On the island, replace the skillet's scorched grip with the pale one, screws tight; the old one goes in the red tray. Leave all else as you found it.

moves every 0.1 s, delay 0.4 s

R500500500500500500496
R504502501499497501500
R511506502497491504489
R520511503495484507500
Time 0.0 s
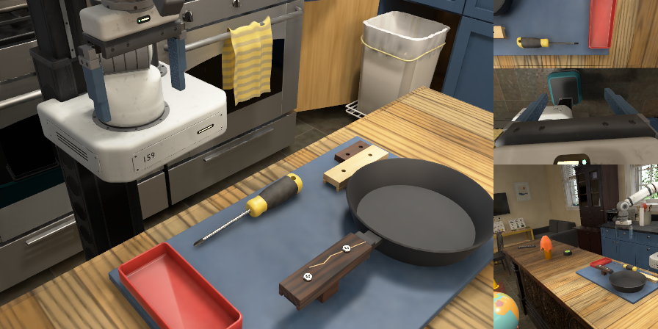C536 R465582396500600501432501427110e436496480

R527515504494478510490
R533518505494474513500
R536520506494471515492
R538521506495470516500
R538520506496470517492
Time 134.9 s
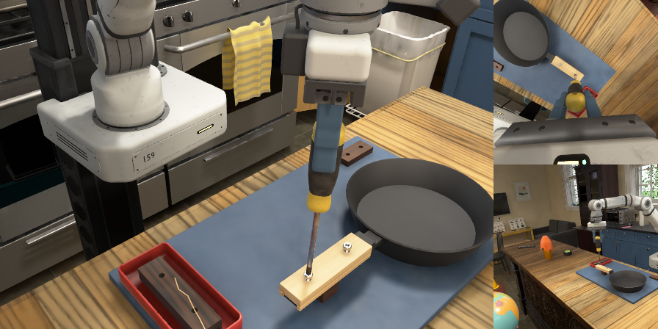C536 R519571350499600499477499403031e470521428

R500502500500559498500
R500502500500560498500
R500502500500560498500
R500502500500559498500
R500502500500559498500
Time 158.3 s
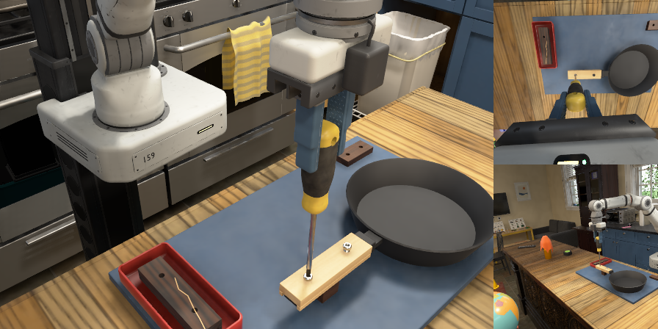C536 R518572350500600500568500573031e469521429

R500499499500438500500
R500500499500438500500
R500500499500438500500
R501500499500438500500
R501500500500438500500
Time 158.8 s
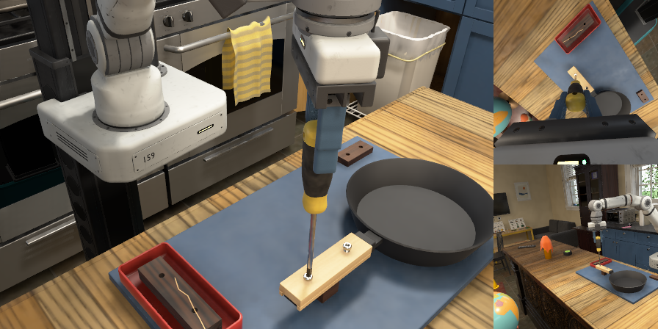C536 R518571350500600500477500597031e469521429

R501500500500438500500
R501500500500438500500
R502499500500438500500
R502500501500438500500
R501500501500438500500
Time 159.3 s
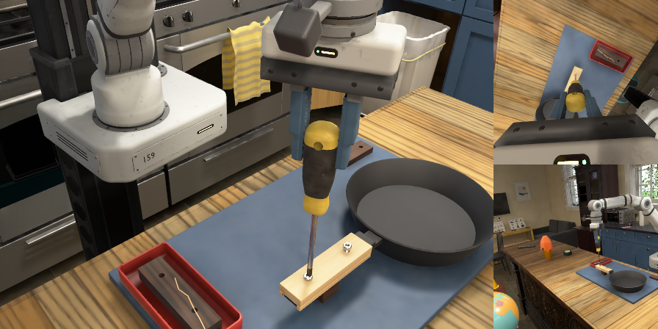C536 R518571349500600500403500523031e470521428

R501500501500438500500
R501500501500438500500
R501500501500438500500
R500499502500438500500
R500499502500438500500
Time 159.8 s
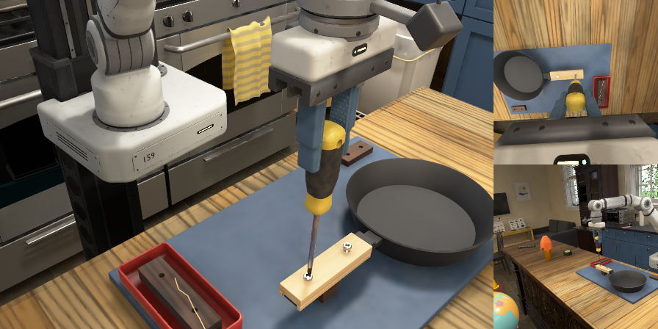C536 R519571349500600500436500423031e470521428

R500499502500438500500
R500500501500442500500
R499502500500462500500
R499503500500489500500
R500503500500522500500
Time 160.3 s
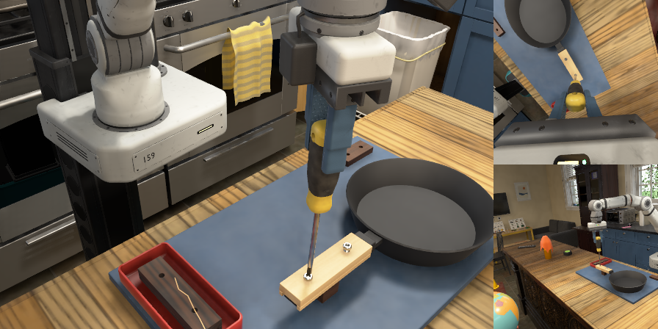C536 R519571350500600500540500409031e470521428

R501502500501547500500
R501502499501560499500
R500502499501563499500
R500502499501563499500
R500502499501563499500
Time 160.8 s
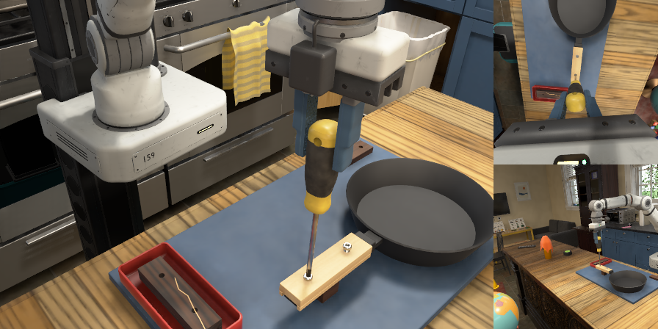C536 R519572350500600500575499434031e470521429

R500502499501563500500
R500502500500563499500
R500502500500563499500
R499502500500563499500
R499502499501564499500
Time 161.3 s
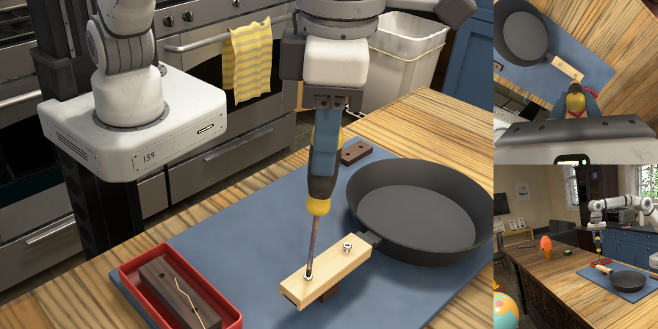C536 R519572349500600500477500403031e470521428

R499502500501564499500
R499502500501563499500
R500502501500563499500
R500502501500563499500
R500502501500563499500
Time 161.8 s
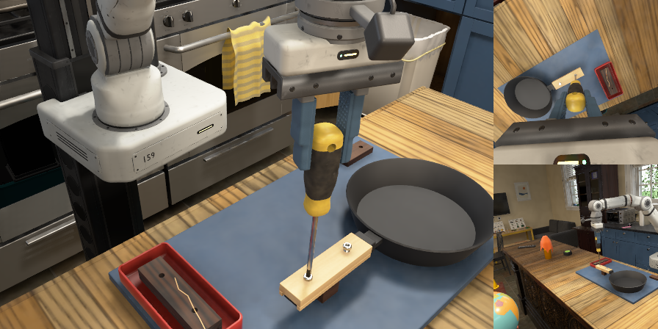C536 R518572349500600500402500478031e470521428

R500502501501563499500
R500502501500563499500
R500502501500563499500
R501502501500563499500
R501502501501564499500
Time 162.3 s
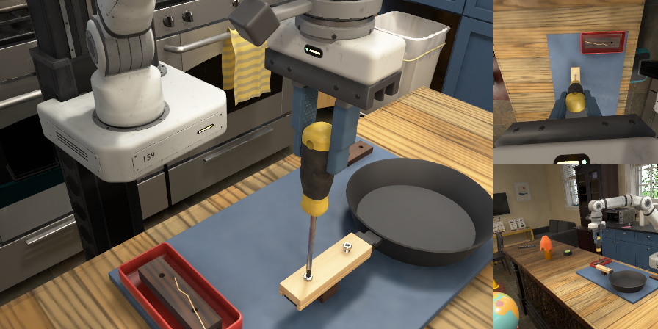C536 R518572350500600500437500577031e469521428

R501502501500559499500
R501502501500538499500
R500502500500516500500
R500502499501504500500
R500502500
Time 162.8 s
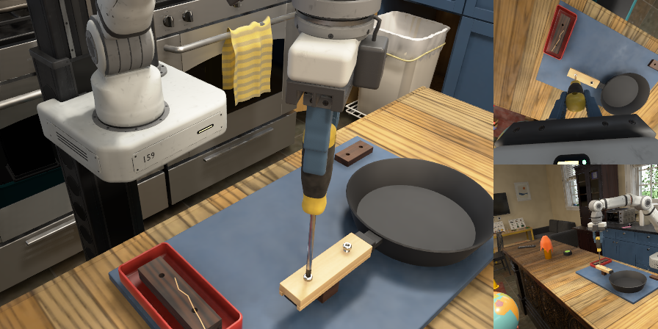C536 R518572350500600500541500591031e469520429

hold
hold
R500500500
R500498500501496500500
R500498500500476500500
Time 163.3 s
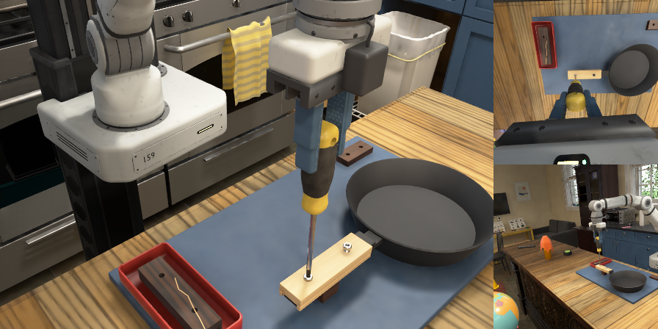C536 R518572350500600500569500572031e469520429

R499498500500453500500
R499498500500441500500
R499499498500438500500
R500500498500438500500
R500500499500438500500
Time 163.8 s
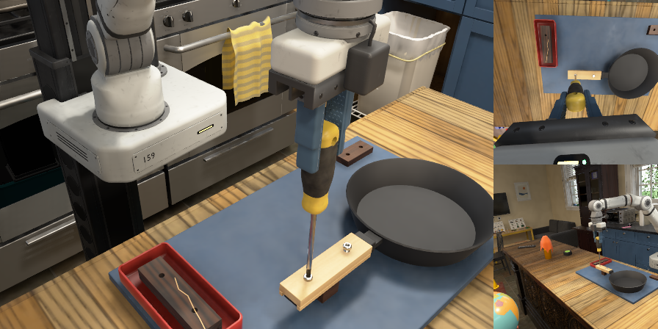C536 R518572350500600500559500581031e469521429

R500499499500438500500
R501499500500438500500
R501500500500438500500
R501500500500438500500
R501500500500438500500
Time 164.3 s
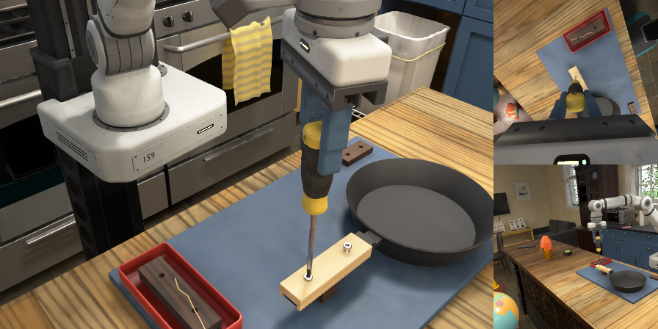C536 R518571350500600500456500590031e469521428

R501500500500438500500
R501500500500438500500
R502500500500438500500
R502500501500438500500
R501500501500438500500
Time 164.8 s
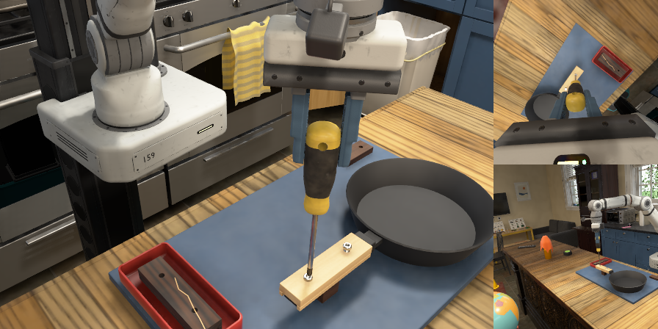C536 R518571349500600500400500501031e470521428

R501500501500438500500
R500500501501438500500
R500499501500438500500
R500499502500438500500
R500499502500438500500
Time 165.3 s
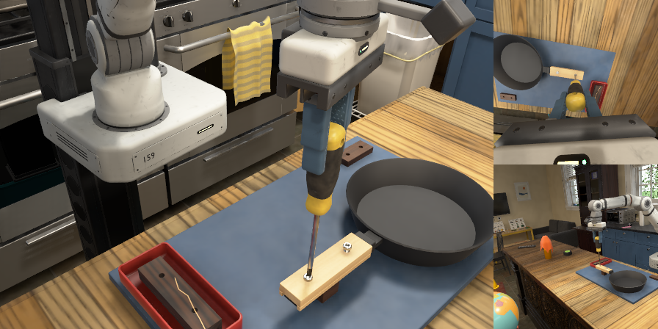C536 R519571349500600500455500411031e470521428

R500500501500442501500
R499502501500462500500
R499504501500489500500
R500504500500522500500
R501503499501547500500
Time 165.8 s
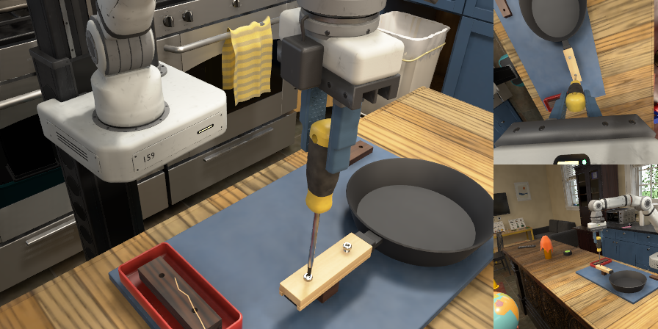C536 R519571350500600500560500420031e470521428

R501503499501560500500
R500503499500563499500
R500503499500564499500
R500503499501564499500
R500503499501564499500
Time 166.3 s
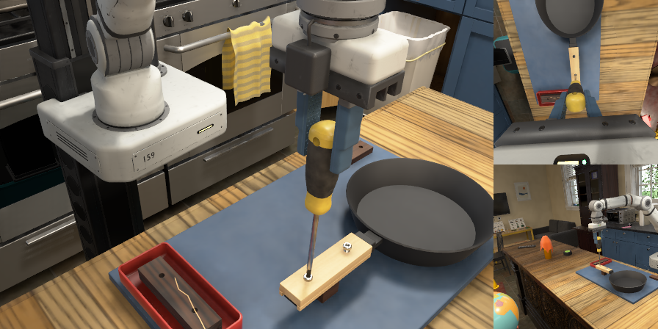C536 R519572350500600500561500420031e470521428

R500503499501563499500
R499503499501563499500
R499503499501563499500
R499503500501564499500
R500503501500564499500
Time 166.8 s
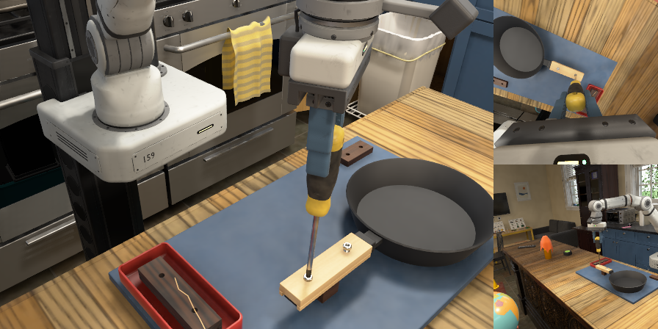C536 R519572349500600499455499411031e470521428

R500503501501564499500
R500503500501563499500
R500503500501563499500
R500503501500563499500
R500503501500564499500
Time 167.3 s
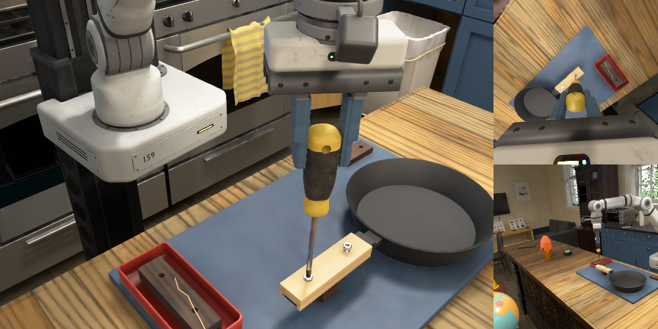C536 R518572349500600499400500501031e470521428

R500503501500564499500
R500503501500564499500
R501503501500559499500
R501503500500539499500
hold
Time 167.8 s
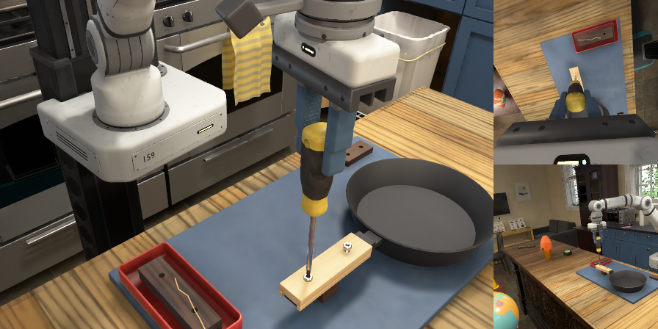C536 R518572350500600500457500590031e469521429

hold
R500503500500502500500
hold
hold
R500503500501511500500
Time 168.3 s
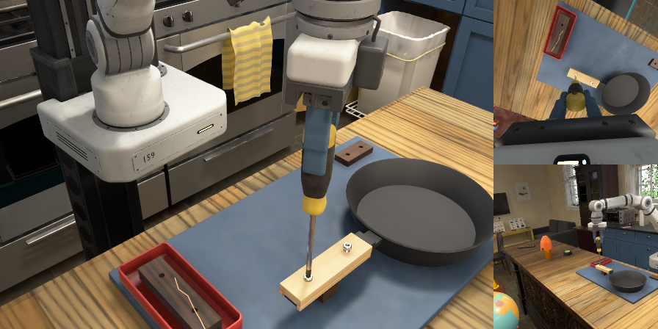C536 R518572350500600500532500595031e469520429

R500503500501519500500
R500503500501516500500
hold
hold
R500503500500510500500
R500503500500516500500
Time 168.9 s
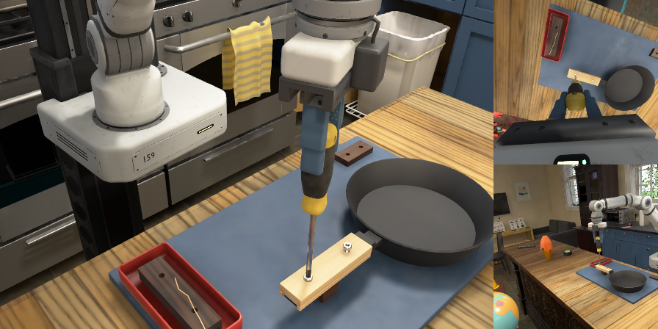C536 R518572350500600500546500589031e469520429

R500503500501513500500
hold
hold
R500503500500503500500
hold
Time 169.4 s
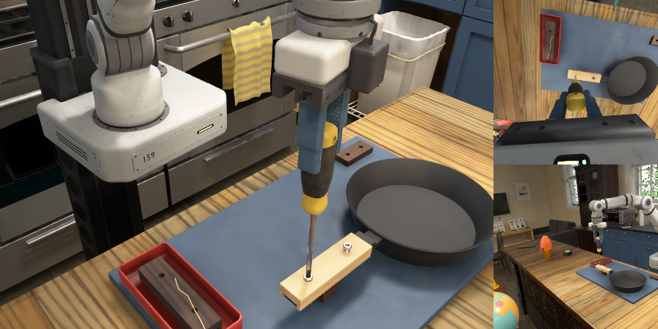C536 R518572350500600500557500582031e469520429

hold
R500500500500499500500
R500497500500494500500
R500492500500482500500
R500488500500468500500
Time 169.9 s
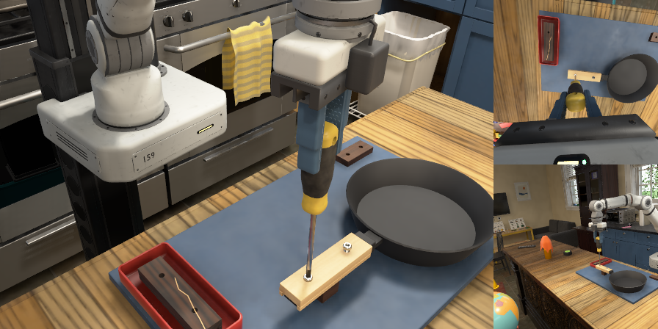C536 R518572350500600500559500581031e469520429

R501490501500456500500
R502494502500448500500
R504497503500445500500
R504498503500444501500
R505500503500444501500
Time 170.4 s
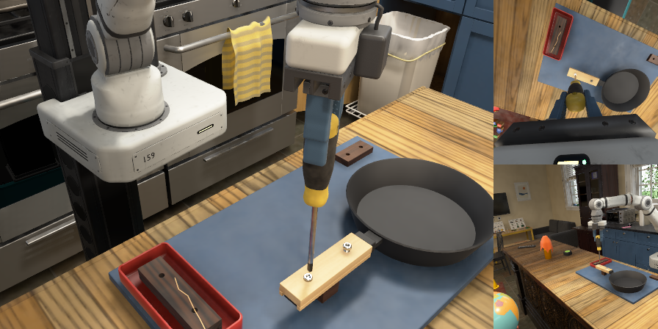C536 R518569350500600500529500596031e469520429

R506500503500444500500
R505499504501444500500
R505499504500444501500
R506500504500444501500
R506500504500444500500
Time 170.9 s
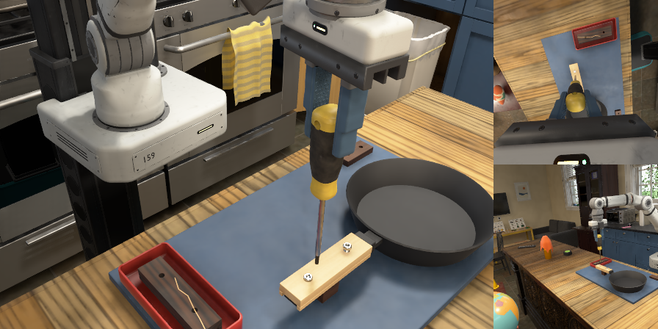C536 R520568352500600500437500577031e470520429

R505499504500444500500
R505499504500444500500
R506499505500444501500
R506500504500444501500
R505500504500444500500
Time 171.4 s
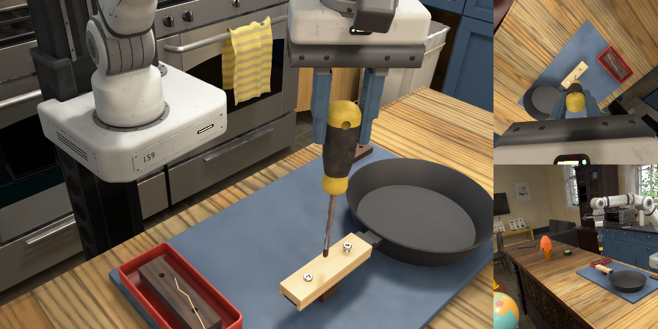C536 R523568354500600500401500488031e471521430

R505500505500444500500
R505499506500444500500
R505499506500443501500
R504500505500443501500
R504500505500444500500
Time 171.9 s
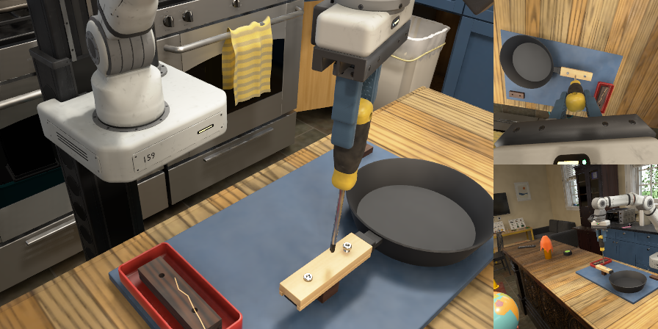C536 R526568356500600500457500410031e473520431

R505500505500444500500
R504499505500444500500
R504499505500444500500
R503499505500444500500
R503499505500445500500
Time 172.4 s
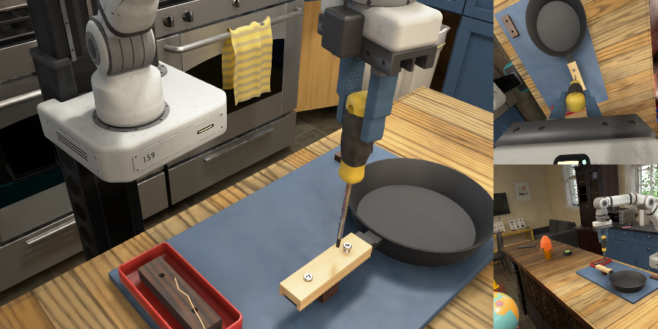C536 R529568359500600500553500415031e473520433

R504499505500447501500
R503499504500456500500
R502500503500467500500
R500500501500482500500
R500499500500493500500
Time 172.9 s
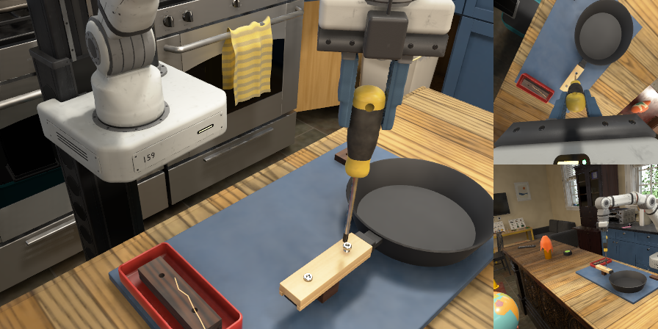C536 R531568361500600500600500499031e474519434

hold
hold
R500501501
R500503501
R500505501
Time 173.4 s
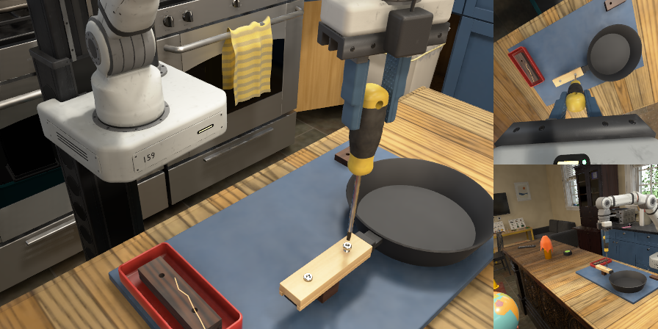C536 R531568362500600500592500539031e474519435

R500505501
R500504501
R500503500
R500503500
R500503500500504500500
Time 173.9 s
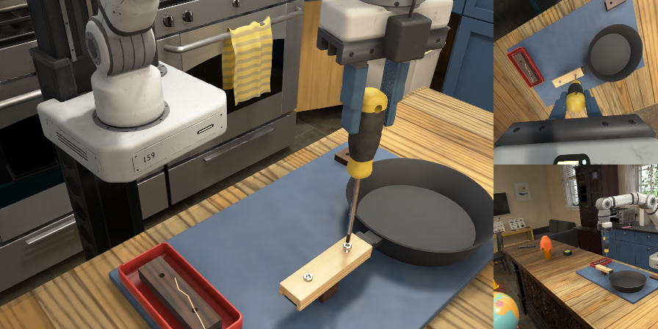C536 R531570362500600500592500538031e474519435

R500502501500524500500
R501502500500547500500
R501502499501560500500
R501502499501562500500
R500502500500562499500
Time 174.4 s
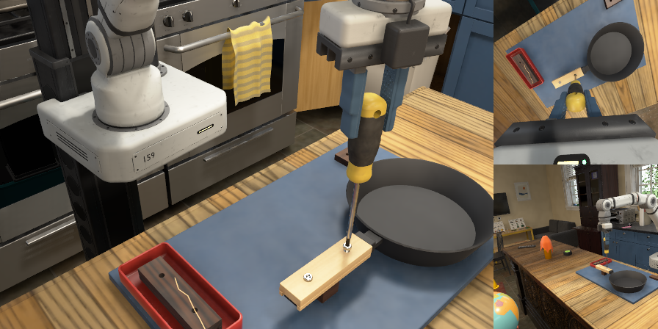C536 R531571362500600500594500533031e474518435

R500502500500563500500
R501502499501563500500
R501502499501563500500
R500502500501562499500
R499502500501562499500
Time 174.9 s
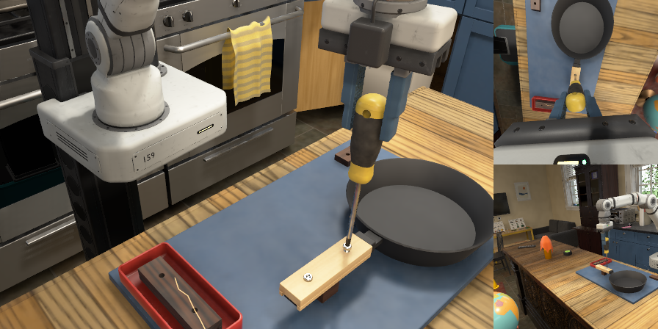C536 R532571362500600499576499435031e474518435

R499502499501563499500
R499502499501563499500
R499502500501562499500
R499502500501562499500
R500502500501563499500
